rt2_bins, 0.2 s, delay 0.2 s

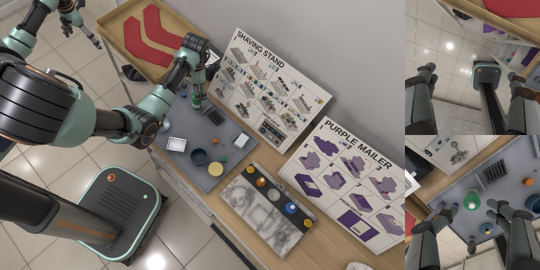R 524 -267 137, 0 0 -100, -75 -66 0, 51, tips 0 -35 145, 12 33 147, -12 33 146. L 491 231 189, 0 0 -100, 0 -100 0, 126, tips 0 75 145, 12 -74 147, -12 -74 147. Base. Camera 6 -569 1032, 36 20 -91, 47 -88 0

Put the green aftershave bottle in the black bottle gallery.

0 128 131 117 130 129 130 151 128 128 128 128 128 128 128 128 128 128 128 128 128 128 128 0 128 128 128 128 128 128 128 128 128 128 128 128
